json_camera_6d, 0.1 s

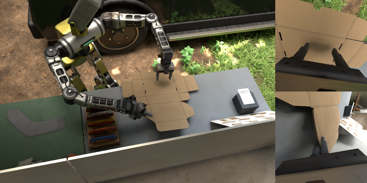R 74 147 1411, 79 32 52, 59 -62 -52, 2. L 180 -93 1587, -2 68 73, 99 -10 11, 77. Base. Camera 2146, 5 -50 -87
{"right": {"position": [0.074, 0.147, 1.411], "rotation": [-0.152, -0.718, 0.680, 0.590, -0.617, -0.520], "gripper": 0.002}, "left": {"position": [0.180, -0.093, 1.587], "rotation": [-0.151, -0.728, 0.669, 0.988, -0.099, 0.115], "gripper": 0.077}, "base": [0.000, 0.000, 0.000]}

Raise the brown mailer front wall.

{"right": {"position": [0.074, 0.142, 1.412], "rotation": [-0.155, -0.662, 0.734, 0.587, -0.659, -0.470], "gripper": 0.000}, "left": {"position": [0.186, -0.061, 1.591], "rotation": [-0.152, -0.716, 0.682, 0.988, -0.099, 0.116], "gripper": 0.077}, "base": [0.000, 0.000, 0.000]}
